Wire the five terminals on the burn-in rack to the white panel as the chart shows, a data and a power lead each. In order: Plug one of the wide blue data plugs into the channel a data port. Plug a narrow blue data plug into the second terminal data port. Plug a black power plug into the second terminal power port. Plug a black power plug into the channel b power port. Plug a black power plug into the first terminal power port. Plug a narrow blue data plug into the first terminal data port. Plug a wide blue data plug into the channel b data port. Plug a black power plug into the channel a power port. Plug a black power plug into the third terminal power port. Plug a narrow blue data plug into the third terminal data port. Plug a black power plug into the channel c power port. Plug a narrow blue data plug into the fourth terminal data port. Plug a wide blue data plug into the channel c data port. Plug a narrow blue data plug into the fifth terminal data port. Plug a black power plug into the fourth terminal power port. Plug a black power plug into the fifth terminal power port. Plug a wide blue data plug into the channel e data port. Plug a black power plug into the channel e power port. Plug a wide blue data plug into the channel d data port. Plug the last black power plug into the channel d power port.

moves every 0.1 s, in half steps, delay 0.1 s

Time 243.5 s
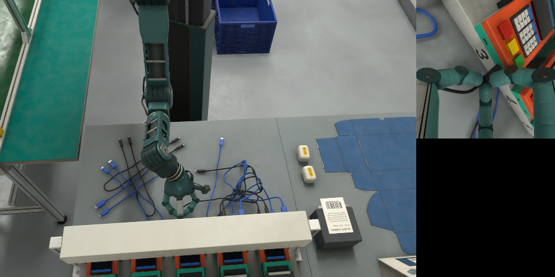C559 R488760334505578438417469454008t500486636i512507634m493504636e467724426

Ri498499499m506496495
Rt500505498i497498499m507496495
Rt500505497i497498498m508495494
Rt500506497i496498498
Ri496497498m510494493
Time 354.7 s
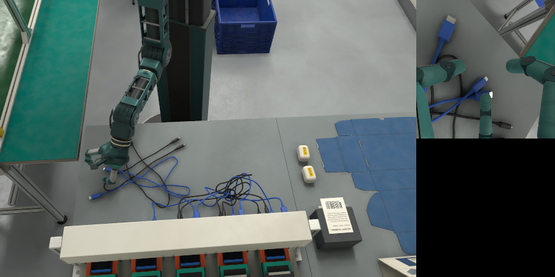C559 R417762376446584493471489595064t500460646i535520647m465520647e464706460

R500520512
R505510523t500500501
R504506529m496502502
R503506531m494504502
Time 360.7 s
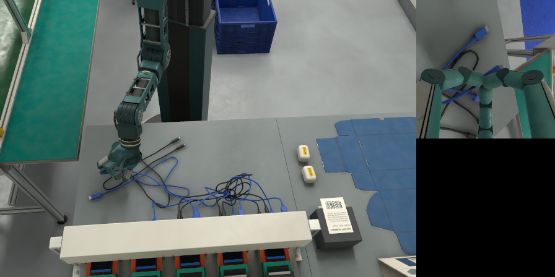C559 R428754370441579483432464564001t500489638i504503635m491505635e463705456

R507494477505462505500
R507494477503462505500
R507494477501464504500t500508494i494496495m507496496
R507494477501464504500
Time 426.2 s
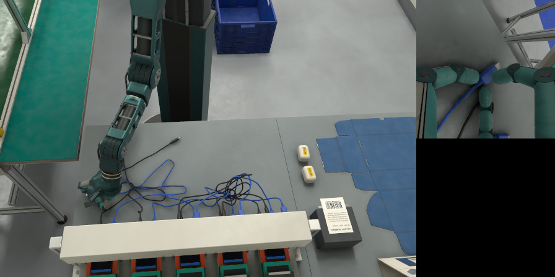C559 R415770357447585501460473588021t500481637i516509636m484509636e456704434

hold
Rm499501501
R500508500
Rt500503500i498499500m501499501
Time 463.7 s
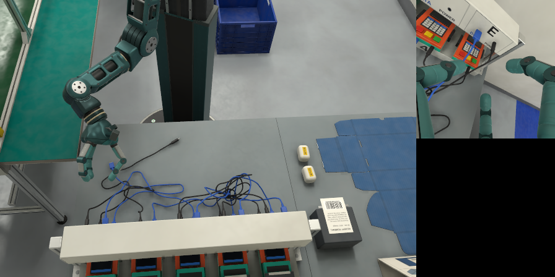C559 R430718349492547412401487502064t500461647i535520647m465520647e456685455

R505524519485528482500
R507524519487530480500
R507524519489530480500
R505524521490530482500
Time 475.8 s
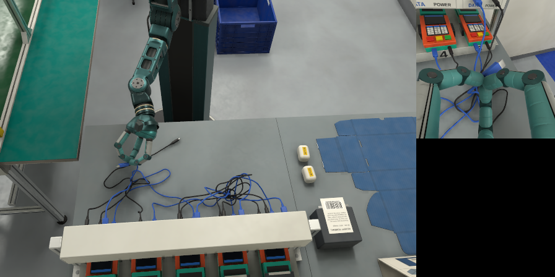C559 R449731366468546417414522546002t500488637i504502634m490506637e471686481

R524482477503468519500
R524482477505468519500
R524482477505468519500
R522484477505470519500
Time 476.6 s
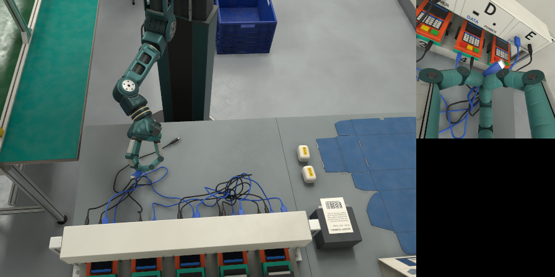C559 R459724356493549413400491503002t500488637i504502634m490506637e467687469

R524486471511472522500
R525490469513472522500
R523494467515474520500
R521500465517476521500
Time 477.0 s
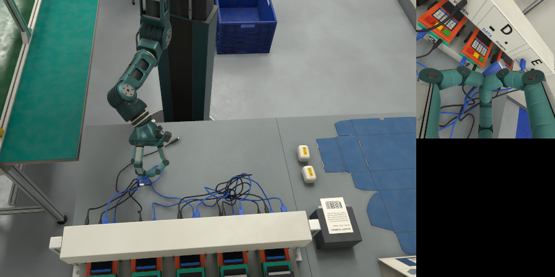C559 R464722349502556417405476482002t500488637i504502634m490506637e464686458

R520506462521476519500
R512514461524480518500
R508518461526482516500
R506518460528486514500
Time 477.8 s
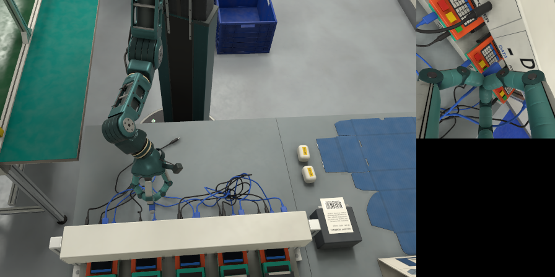C559 R468728333505578438417468454002t500488637i504502634m490506637e461674426

hold
hold
hold
hold
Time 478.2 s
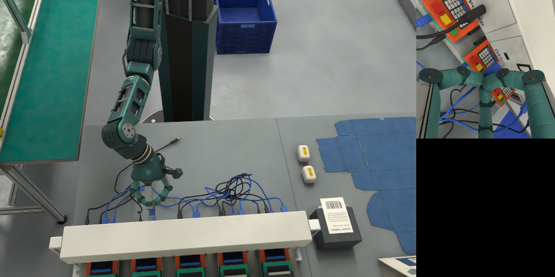C559 R468728332505578437417468454002t500488637i504502634m490506637e461674425

R506498489504504501500
R511496481506506501500
R507498483504504501500
R499504490502502500500
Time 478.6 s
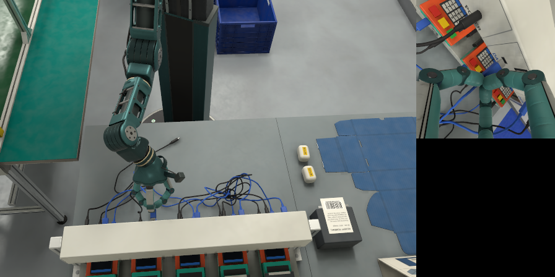C559 R470728329503580440416469456002t500488637i504502634m490506637e461671422

R495506495t500509495m513494490
R494506497
R494506497
R497504493
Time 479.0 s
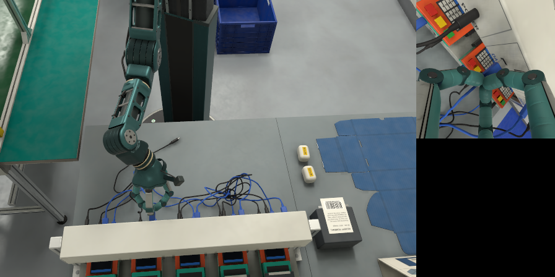C559 R469729328503580440416469456002t500488637i504502634m490506637e461670420

R499502494
R501496494
R501490492
R501488490
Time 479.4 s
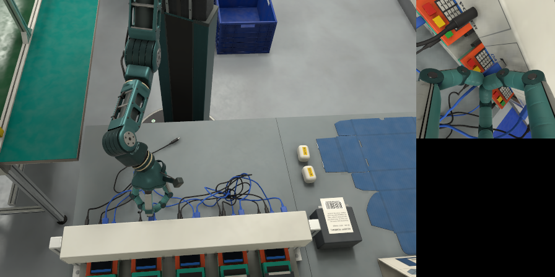C559 R469729328503580440416470456002t500488638i504502634m491505637e461670419

R502492488
hold
Rt500509493m512494491
hold
R499498492m512494492
R500498500
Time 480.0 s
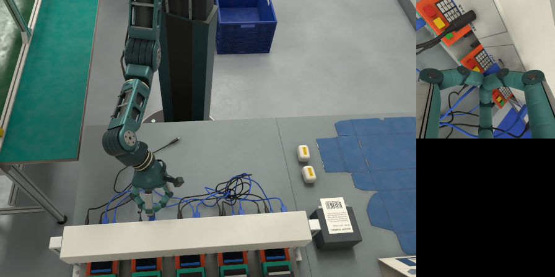C559 R469728327503580440416470456002t500488638i504502634m491505636e461669419

R499500508
R497502518
R499502522t500507495i497499498m509496495
R500500514t500505496i500500499m506498497
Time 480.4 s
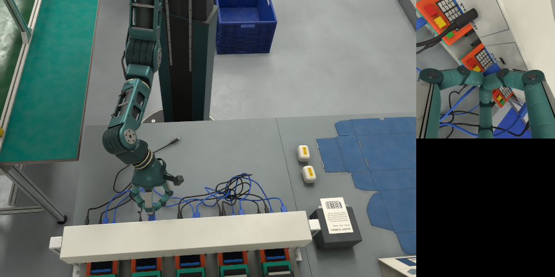C559 R469729330503580440416470456002t500488638i504502634m491505636e461672423

Rm506498497
R500500500m506498497
Rm506498497
R500500498m506498497
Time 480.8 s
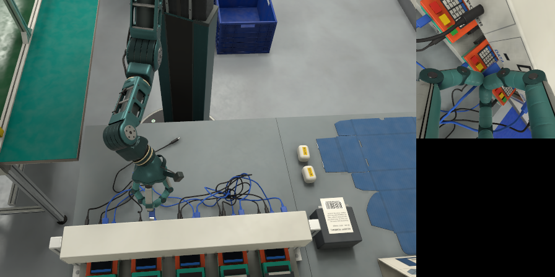C559 R469728331502580440416469456002t500488638i505503634m491505637e461672423

R505494493502502500500m506498497
R508488485m506498497
R506492487m506498496
R499502492t500505496m507498496
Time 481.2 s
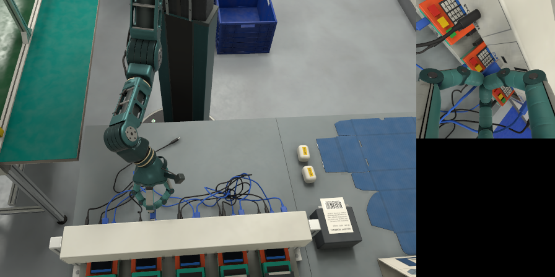C559 R470727329502580440415470457003t500488637i505503634m490505638e461671421

R495508493m507498496
R493508495m507498496
R494506497m507498496
R497506495m507498496
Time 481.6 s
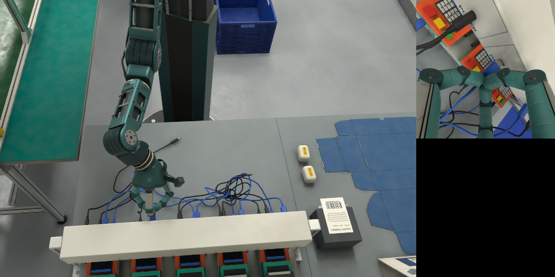C559 R469729328502580440415470456003t500488637i505503634m490506638e461670419

R499502494m507498496
R501496492m507498496
R503494492t500503498i497498498m506496495
R503494494t500504498i495497497m507496495
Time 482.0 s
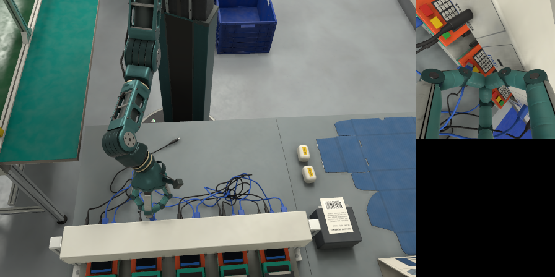C559 R469729326502580440415470457000t500491635i506504634m493504636e461669418

Rt500504501i498499502m504498500
hold
Rt500501500i501500501m501500500
Rt500504497i495497497m506496495
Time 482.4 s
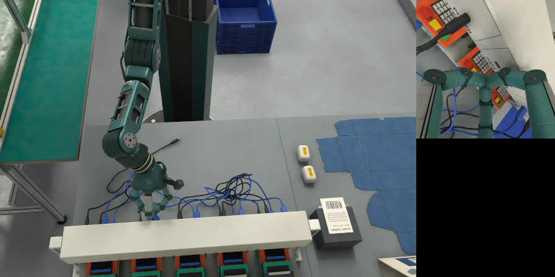C559 R469728326502580440415470456000t500492638i506504637m493504638e461668417

Ri496497497m506497495
Ri496498498m505497496
Rm505497497
hold
Rt500502498i498499499m503498497
R500498502t500496499i504502500m497502498
R499496506t500489499i510506500m490506499
R499492510t500487500i512507500m489507499
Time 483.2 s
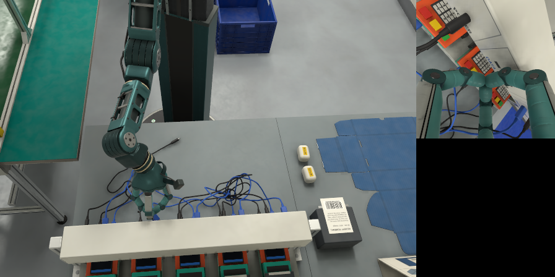C559 R469728326502580440415470456007t500488637i509505636m490506636e461669418

R498482516t500490500
R498470524
R498470524
hold
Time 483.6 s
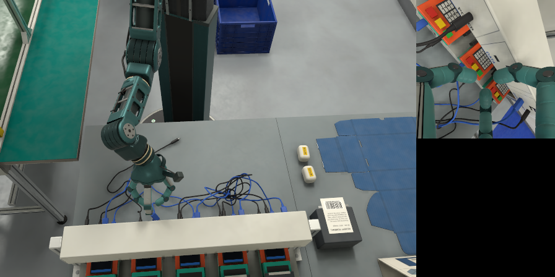C559 R469722330502580440415470457027t500478636i518511636m481511636e461672423

hold
hold
R500500498
hold
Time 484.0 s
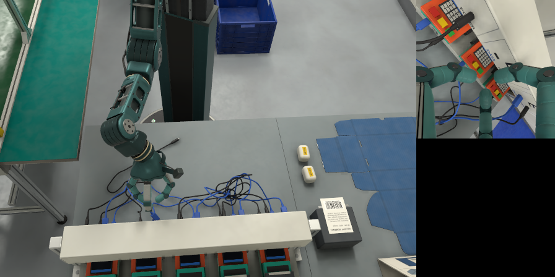C559 R468722331502580440415470456027t500478637i519511636m481511636e461672423

R499496504t500498500i503501500m498501500
R495488519t500494500i506503500m494503500
R489480533500504498500
R489478535499514490500
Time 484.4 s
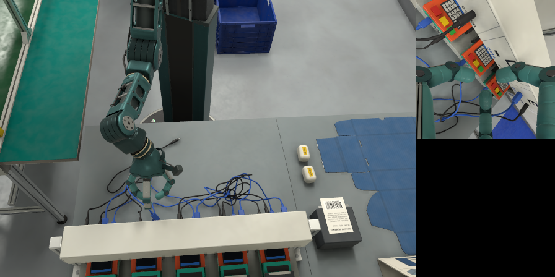C559 R467720334502580440415470457037t500473637i523513636m477513636e461674426

R494482529500524484500t500499500
R495488521503530480500
R495488518505530479500
R496490516507528477500
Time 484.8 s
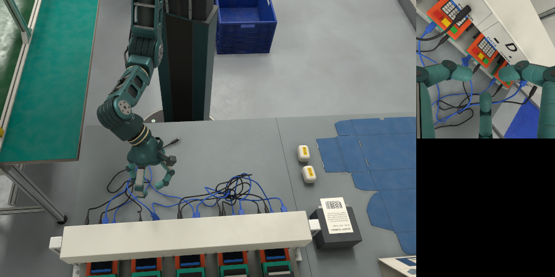C559 R466716340501581442405483475040t500472637i524514636m476514636e461678433

R494490515507526477500
R494490515509526477500
R496490514509524477500
R496492514511524477500
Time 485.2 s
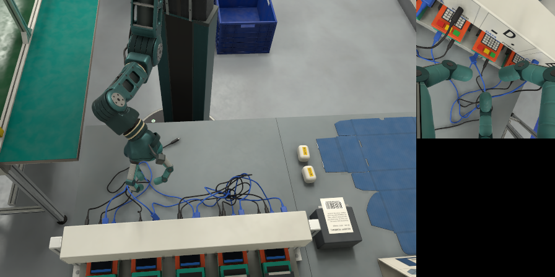C559 R465714343504584447400501494040t500472637i524514636m476514636e459679436

R494492513512524475500
R494490511512524475500
R494490511512524475500
R496492514512522475500
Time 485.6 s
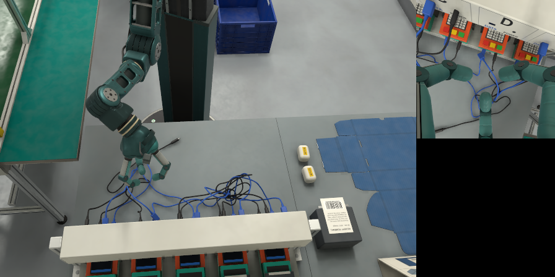C559 R464712346511588453403519513040t500472637i524514636m476514636e458680437

R496492514514520474500
R494492513514520474500
R494492511514522476500
R494492513514522474500
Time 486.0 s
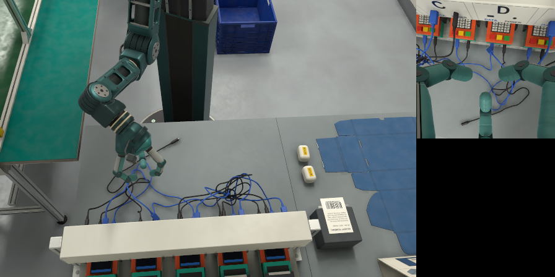C559 R463711349521589459411535530040t500472637i524514636m476514636e457680439

R494490513514520474500
R494490515514518474500
R494490515514518474500
R493490517512518475500
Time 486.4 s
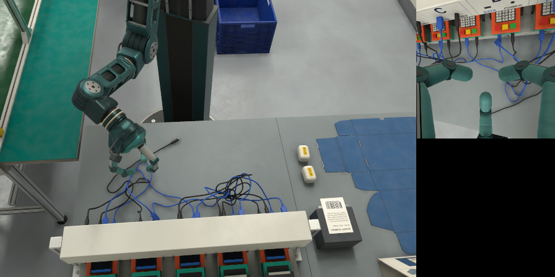C559 R463709352532588464423546545040t500472637i524514636m476514636e455680440

R493490519509516479500
R493486523506510487500
R492484527503504492500
R495488519
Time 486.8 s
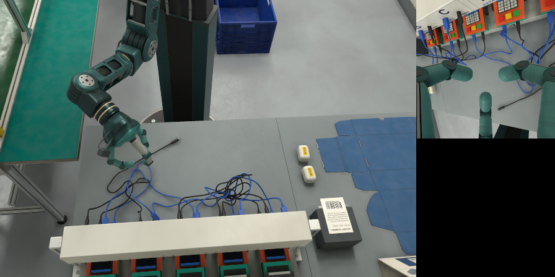C559 R461705357540585466435553555040t500472637i524514636m476514636e455682444

hold
hold
hold
hold
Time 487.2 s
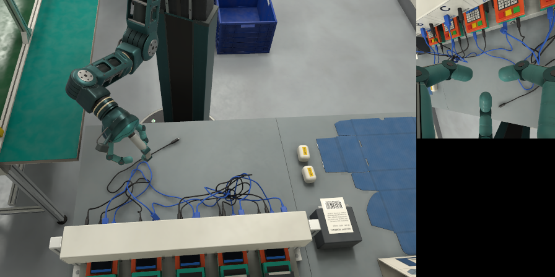C559 R461705358541585466435553555040t500472637i524514636m476514636e455682445

R500502500
R500510500e500510500
R500524500e500526500
R500540500e500540502
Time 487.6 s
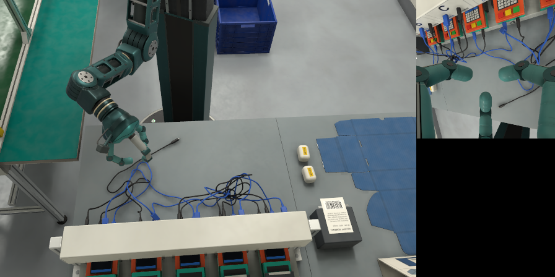C559 R461707358541585466435553555040t500472637i524514636m476514636e455683445

R500550500e502544502
R500554500e502544502
R500546500e502542502
R500540500e500542500
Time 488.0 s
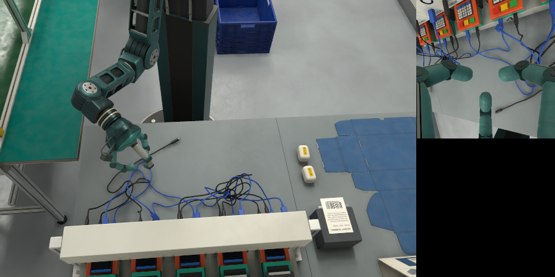C559 R461717358541585466435553555040t500472637i524514636m476514636e455692445

R500536500e500542500
R500526500e498540498
hold
hold
